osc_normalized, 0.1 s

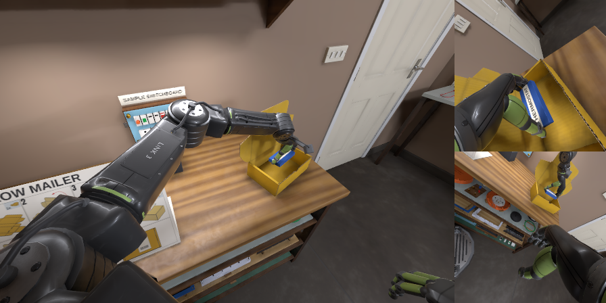R 329 -238 131, 1 1 -100, 64 77 2, 63, tips 15 8 125, 21 86 125, 4 86 125, -13 86 121, -27 88 109. L 687 133 104, 6 17 -98, -95 30 0, 96, tips 15 15 122, 21 -106 124, 4 -105 126, -13 -104 122, -28 -101 104. Base. Head 31 40. Camera 95 42 591, 65 40 -64, 52 -85 0

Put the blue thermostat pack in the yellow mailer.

[0.003, 0.000, -0.001, 0.000, 0.000, 0.000, -0.31, 0.000, 0.000, 0.000, 0.000, 0.000, 0.000, 0.000, 0.000, 0.000, 0.000, 0.000, 0.000, 0.000, 0.000, 0.000, 0.002, 0.001, -0.119, 0.000, 0.000, 0.000, -0.90, 0.000, 0.000, 0.000, 0.000, 0.000, 0.000, 0.000, 0.000, 0.000, 0.000, 0.000, 0.000, 0.000, 0.000, 0.000, 0.000, 0.000, 0.000, 0.000, 0.000]
